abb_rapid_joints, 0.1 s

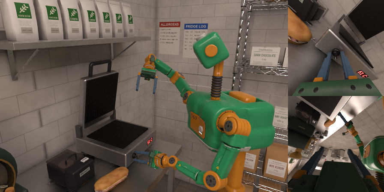R joints 25 106 7 82 -28 99 -66, 296 -272 385, 32 72 -61, -95 27 -17, 80. L joints 17 7 -66 88 -27 -17 -82, 374 -164 58, 60 -76 -23, -38 -53 76, 29. Torso joints 886. Camera 582 780 687, -24 -92 -29, -97 25 0
T_ROB_R: MoveAbsJ [25.5,105.9,6.8,82.0,-28.4,98.7,-66.1], vmax, fine, tool0;
T_ROB_R: g_MoveTo 80.0;
T_ROB_L: MoveAbsJ [16.8,7.5,-65.7,88.2,-26.7,-17.1,-81.8], vmax, fine, tool0;
T_ROB_L: g_MoveTo 29.1;
Set_torso [886.0];

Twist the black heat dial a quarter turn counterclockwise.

T_ROB_R: MoveAbsJ [24.6,106.1,7.1,81.8,-28.2,98.5,-66.4], vmax, fine, tool0;
T_ROB_L: MoveAbsJ [15.1,6.7,-62.2,86.4,-20.0,-12.5,-74.5], vmax, fine, tool0;
T_ROB_L: g_MoveTo 0.1;
